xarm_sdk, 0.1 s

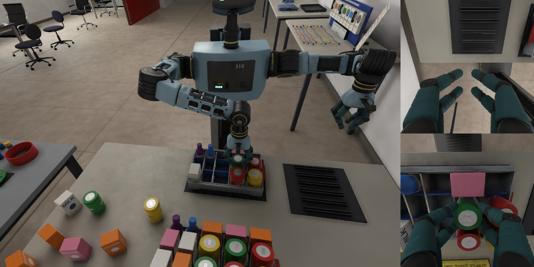R 397 30 96, -1 2 -100, 9 100 2, 30, tips 20 -22 130, 19 24 131, -19 22 131, -19 -21 131. L 332 402 229, 0 0 -100, -10 -100 0, 14, tips 18 15 131, 19 -15 131, -19 -16 131, -19 15 131. Base. Camera 937 -33 703, -75 -11 -66, -9 99 -6
right.set_servo_cartesian([397.4, 30.4, 96.3, 178.8, -0.5, 174.8])
right.set_gripper_position(231)
right.move_thumb(19.5, -22.1, 130.3)
right.move_index(18.6, 24.5, 130.8)
right.move_middle(-18.6, 22.3, 130.7)
right.move_ring(-18.6, -21.0, 130.5)
left.set_servo_cartesian([332.1, 402.5, 229.4, 180.0, 0.1, -5.6])
left.set_gripper_position(106)
left.move_thumb(18.2, 14.7, 131.4)
left.move_index(18.6, -15.3, 130.8)
left.move_middle(-18.6, -15.6, 131.2)
left.move_ring(-18.6, 15.2, 130.6)
base.move(0.0, 0.0, 0.0)

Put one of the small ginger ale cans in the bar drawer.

right.set_servo_cartesian([397.8, 30.3, 91.5, 178.6, -0.3, 174.8])
right.set_gripper_position(119)
right.move_thumb(18.5, -0.4, 121.5)
right.move_index(19.6, -11.5, 113.8)
right.move_middle(-17.6, -10.7, 114.6)
right.move_ring(-17.6, 11.0, 114.5)
left.set_servo_cartesian([332.0, 402.4, 229.7, 180.0, 0.1, -5.6])
left.move_index(18.6, -15.1, 130.7)
left.move_middle(-18.6, -15.3, 131.2)
left.move_ring(-18.6, 15.1, 130.6)
base.move(-0.1, -0.1, 0.0)
